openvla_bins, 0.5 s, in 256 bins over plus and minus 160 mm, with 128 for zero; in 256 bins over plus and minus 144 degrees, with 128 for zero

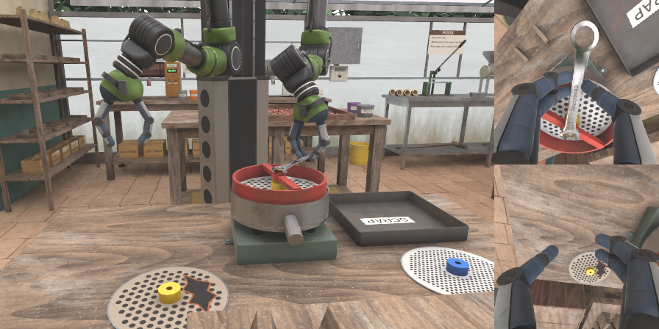R -275 -58 828, 0 97 25, 94 -9 34, 50, tips 0 -34 146, 12 33 147, -12 33 147. L 156 -25 940, -3 96 27, 79 18 -59, 11, tips 0 15 145, 12 -13 145, -12 -14 146. Base. Camera 1189, 0 -97 -26

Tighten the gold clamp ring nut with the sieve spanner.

128 128 128 128 128 128 101 128 128 128 128 128 128 128 128 128 140 131 117 128 136 130 0 128 128 128 128 128 128 128 128 128 128 128 128
